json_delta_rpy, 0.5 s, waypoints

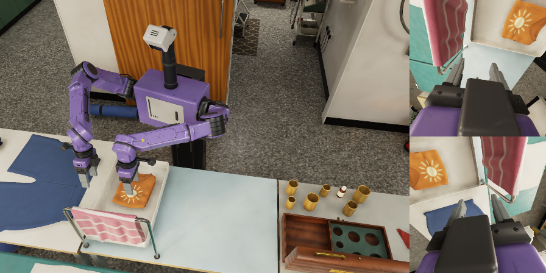R 603 -97 1181, 24 6 -97, 94 23 25, 60. L 566 75 1183, 11 2 -99, -97 -23 -11, 60. Base. Camera 1107 586 2215, -63 -24 -73, -37 93 1

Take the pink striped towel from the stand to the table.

{"right": {"position": {"x": 86.3, "y": 18.9, "z": 17.4}, "rotation": {"roll": 3.0, "pitch": -12.6, "yaw": -0.6}}, "left": {"position": {"x": 88.9, "y": 35.4, "z": 20.5}, "rotation": {"roll": 2.0, "pitch": -7.3, "yaw": -0.2}}, "base": {"forward": 0.1, "left": 0.0, "turn_left": 0.0}}
